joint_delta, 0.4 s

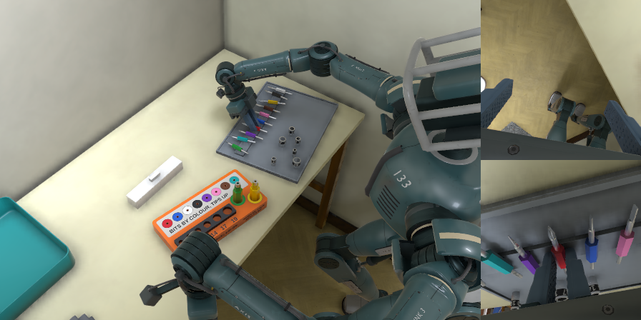R joints 84 46 -99 55 -72 104 28, 471 -380 30, -48 16 -87, -32 -95 1, 13. L joints 122 54 -108 83 107 -100 42, 490 351 251, 0 0 -100, 26 -97 0, 110. Torso joints 268. Base. Camera 384 666 1060, 8 -65 -76, -99 -13 1

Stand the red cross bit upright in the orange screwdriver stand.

R510505503511501507508487 B500500500
